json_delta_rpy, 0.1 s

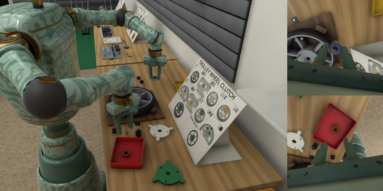R 386 -229 129, 0 0 -100, -71 -70 0, 42. L 492 211 128, 1 0 -100, 97 -26 1, 34. Base. Camera 503 -909 679, -6 86 -51, 100 6 -1

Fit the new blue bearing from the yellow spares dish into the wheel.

{"left": {"position": {"x": -2.4, "y": -1.4, "z": -0.4}, "grip": 0.22}}
